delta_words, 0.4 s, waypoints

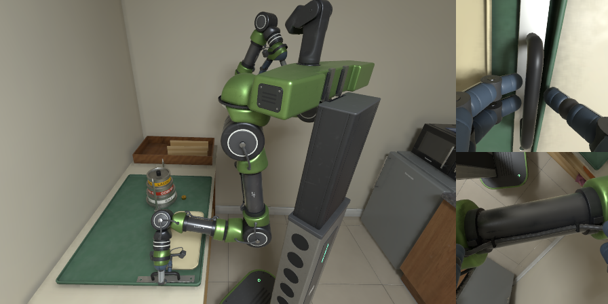R 208 183 1011, 0 100 0, -71 0 70, 126, tips 0 -75 146, 12 74 147, -12 74 147. L -215 835 522, 0 100 -1, 4 -1 -100, 20, tips 0 20 145, 12 -17 147, -12 -17 147. Base. Camera 1697, 2 48 88, 100 -3 0

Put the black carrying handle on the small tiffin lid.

R right 0 L right 0 close 13t500493500i500508500m500508500 B500500500
